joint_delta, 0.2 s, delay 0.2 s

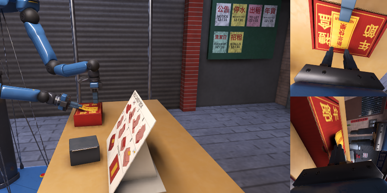R joints -49 0 75 -72 -20 168, 480 140 95, 82 46 -34, 29 17 94, 0. L joints -3 21 81 0 -101 32, 566 189 130, 1 1 -100, -49 87 0, 34. Torso joints 766. Base. Camera 1288 -918 502, -32 91 -26, 94 33 1

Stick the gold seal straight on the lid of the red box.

R500500500500500500499 L500498486500517500500 B500500500
